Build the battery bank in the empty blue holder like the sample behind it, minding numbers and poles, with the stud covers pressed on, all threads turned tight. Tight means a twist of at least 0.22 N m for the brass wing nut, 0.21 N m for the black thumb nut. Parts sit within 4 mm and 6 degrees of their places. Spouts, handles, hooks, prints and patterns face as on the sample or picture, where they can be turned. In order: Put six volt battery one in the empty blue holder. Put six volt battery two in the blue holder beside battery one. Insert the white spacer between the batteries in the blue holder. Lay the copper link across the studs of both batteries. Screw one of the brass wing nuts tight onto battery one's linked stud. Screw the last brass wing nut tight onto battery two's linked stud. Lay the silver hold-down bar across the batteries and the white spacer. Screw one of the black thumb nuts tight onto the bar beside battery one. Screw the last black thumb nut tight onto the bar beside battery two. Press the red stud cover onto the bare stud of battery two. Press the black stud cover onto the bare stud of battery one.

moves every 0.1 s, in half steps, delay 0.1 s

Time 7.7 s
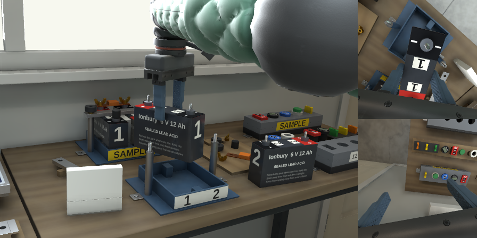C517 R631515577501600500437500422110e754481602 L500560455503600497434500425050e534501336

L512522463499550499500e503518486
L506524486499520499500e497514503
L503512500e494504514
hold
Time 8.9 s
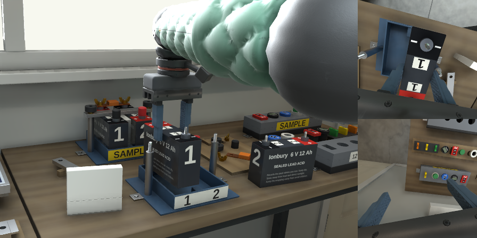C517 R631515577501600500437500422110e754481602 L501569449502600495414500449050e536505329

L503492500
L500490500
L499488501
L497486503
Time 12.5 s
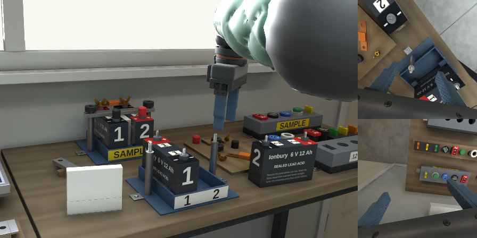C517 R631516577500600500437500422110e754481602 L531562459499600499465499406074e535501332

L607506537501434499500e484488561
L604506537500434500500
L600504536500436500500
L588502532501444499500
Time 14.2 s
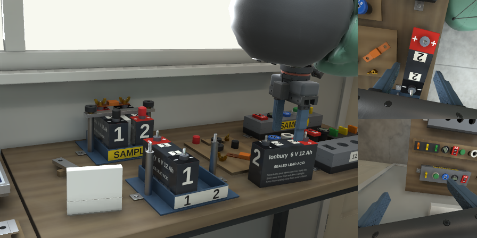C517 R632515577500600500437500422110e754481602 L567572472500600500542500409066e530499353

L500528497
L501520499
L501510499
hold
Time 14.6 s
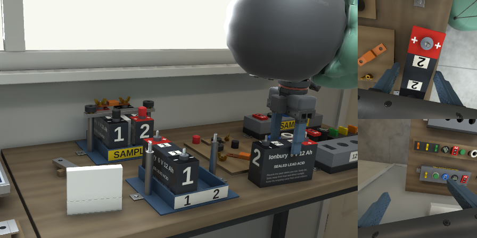C517 R632515577500600500437500422110e754481602 L567579472500600500542500409066e529503354

hold
L501496499500500500460
L501498499500500500460
L501498499500500500460
L500498497500500500460
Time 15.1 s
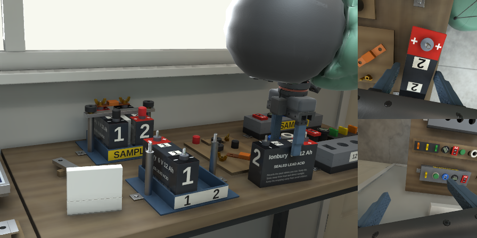C517 R632515577500600500437500422110e754481602 L567579472500600500542500409059e529503354

L500496497500500500490
L500496497500500500490
L500496497500500500490
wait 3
L501496499
hold
hold
L501480499
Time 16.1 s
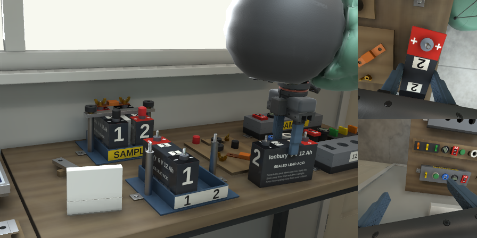C517 R632515577500600500437500422110e754481602 L567579472500600500542500409050e529503354

L500458497500502500500e501480501
L494424497501506501500e506464497
L486398494501512501500
L472382491501524501500
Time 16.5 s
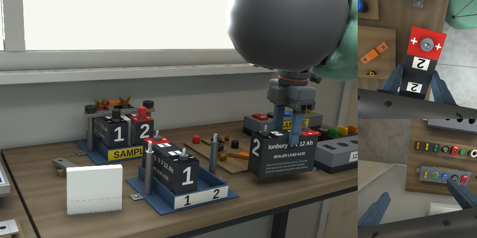C517 R631516577500600500437500422110e754481602 L566571472500600499539499408050e530499353

L456388487501536499500
L441404483501546499500
L429422480501556499500e509492472
L418434477501564499500e507498470
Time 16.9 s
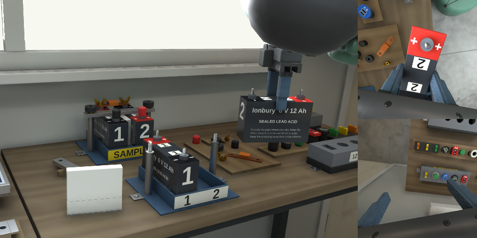C517 R632515577500600500437500422110e754481602 L556552469501600499510499400050e532494346

L414440475501568499500e506502475
L411446473500570497500e504502482
L415454474500570497500e503502489
L412468474499570499500e500508494
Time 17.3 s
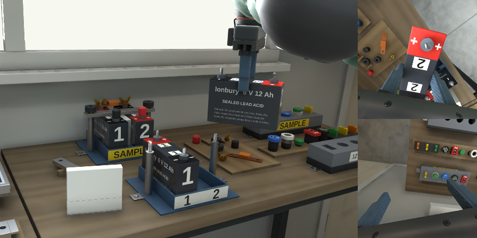C517 R631515577500600500437500422110e754481602 L537542464503600498459499409050e534494339

L415486474499568499500e497516500
L428512478499558499500e496518504
L441532483499546499500e496520501
L462548487499532499500e494524506
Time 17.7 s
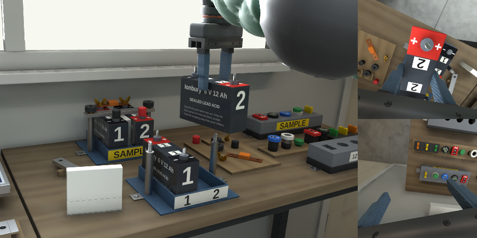C517 R631515577500600500437500422110e754481602 L520545459503600496422499437050e534497335

L477556491500520500500e493526513
L490560496500510500500e493524513
L497560497500506500500e493524513
L503546500e493518516
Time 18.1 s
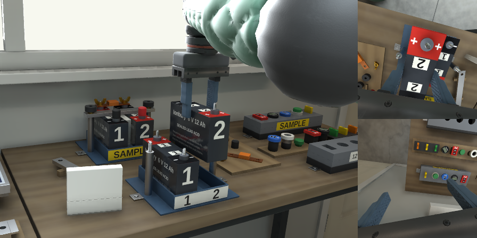C517 R631515577500600500437500422110e754481602 L515560457502600496414500449050e534503334

L503530500e493512518
L504508501e493508521
Le494502517
hold
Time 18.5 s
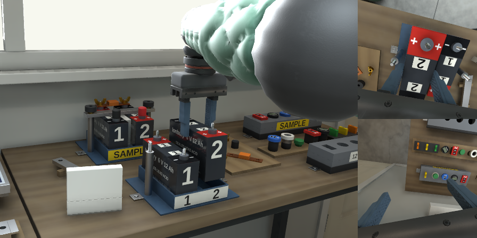C517 R631515577500600500437500422110e754481602 L515568457502600496414500449050e534506334

hold
hold
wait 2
L503484503
hold
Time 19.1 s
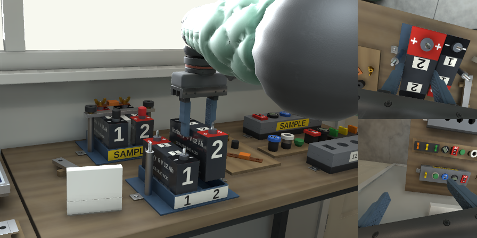C517 R631515577500600500437500422110e754481602 L515568457502600496414500449050e534506334

hold
hold
L504488499
L504490499497498500500
L504492499
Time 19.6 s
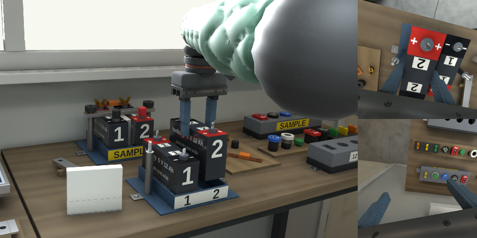C517 R631515577500600500437500422110e754481602 L515568457502600496414500449050e534506335

L503492500500500500500
L503494500
L503494500
L504492501
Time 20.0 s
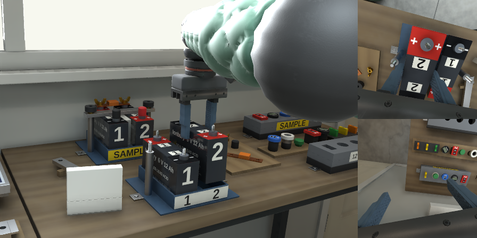C517 R631515577500600500437500422110e754481602 L515570457503600495414500449050e534506334

L504488504
L504486504
L503486506
L504490504
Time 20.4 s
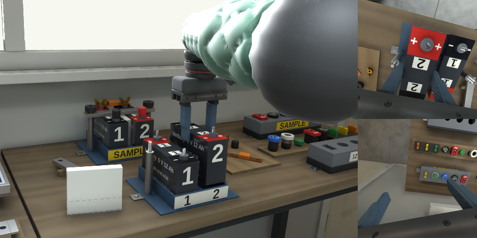C517 R631515577500600500437500422110e754481602 L515570458503600495414500449050e533507335

L504494501501500501500
L506496497503500503500
L504496496504500501500
L504496496504500501500
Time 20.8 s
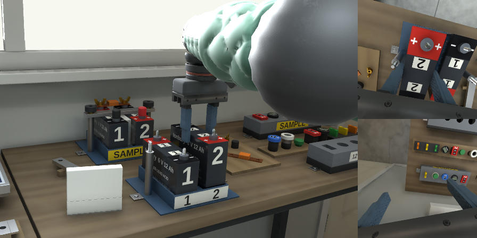C517 R631515577500600500437500422110e754481602 L515572458501600496414499449050e533507335

L504496496
L503496497501500501500
L503496497503500503500
L503496497
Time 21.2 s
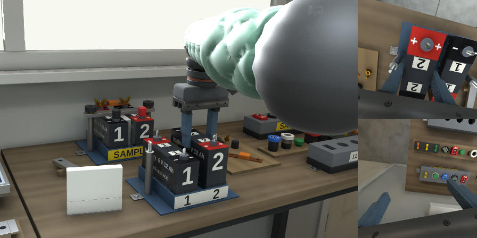C517 R631515577500600500437500422110e754481602 L516574457501600499414500449050e534509333

L504496499
L503496500
L503496500
L503496500
